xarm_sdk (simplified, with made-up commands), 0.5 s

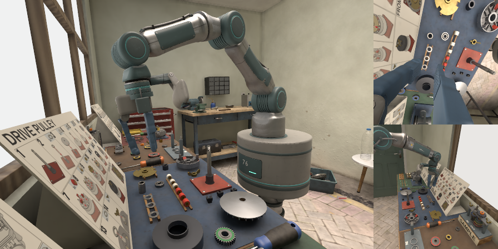R 666 134 165, -12 1 -99, -99 10 12, 31. Base. Camera 789 606 300, -44 -88 -16, -89 46 -5
arm.set_servo_cartesian([666.4, 133.9, 165.0, 173.0, 0.0, -95.9])
arm.set_gripper_position(291)
base.move(0.0, 0.0, 0.0)

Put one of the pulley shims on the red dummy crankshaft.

arm.set_servo_cartesian([670.9, 161.5, 100.0, 173.0, 0.0, -95.9])
base.move(0.1, -0.1, 0.0)
